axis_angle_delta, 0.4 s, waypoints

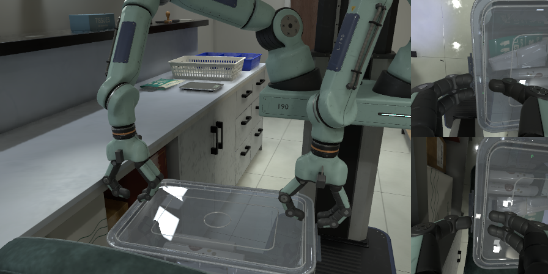R 524 -512 703, 0 7 -100, -9 99 7, 30, tips 0 -26 158, 15 27 160, -15 27 160. L 479 -51 701, 2 -7 -100, 12 -99 7, 28, tips 0 29 158, 15 -22 160, -15 -22 160. Camera 1262 -17 1188, -88 -34 -34, -36 93 -2

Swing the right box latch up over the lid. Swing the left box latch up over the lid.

right position: -0.4 -0.2 3.2; rotation: 0.38 -0.41 -0.83 8.5; gripper: 4.5; thumb: 0.0 -1.1 0.3; index: 0.0 0.8 0.2; middle: 0.0 0.8 0.1
left position: -0.1 0.9 3.5; rotation: -0.99 -0.05 -0.09 7.6; gripper: 5.5; thumb: 0.0 1.4 1.1; index: 0.0 -1.6 0.6; middle: 0.0 -1.5 0.6
